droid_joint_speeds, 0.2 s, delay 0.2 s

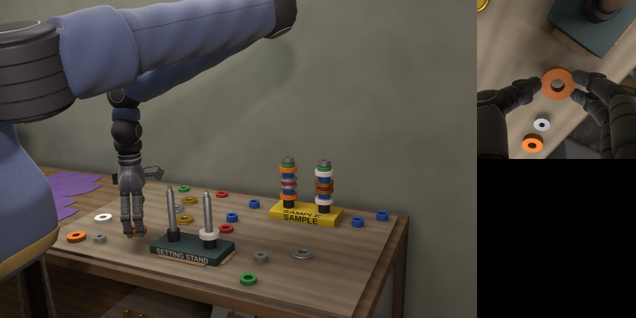R joints 100 25 -119 126 -64 -7 -18, 548 -62 65, 0 0 -100, -90 -43 0, 41, tips 0 -32 176, 15 31 178, -15 32 178. Torso joints 785. Base. Camera -484 -818 612, 88 38 -29, 38 -92 -5

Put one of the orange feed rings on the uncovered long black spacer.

[0.37, 0.20, 0.11, 0.17, -0.09, 0.37, -0.01, 0.83, 0.000, 0.000, 0.000, 0.000, 0.000, 0.000, 0.000, 0.000, 0.000, -0.008, 0.000, 0.000, 0.00]
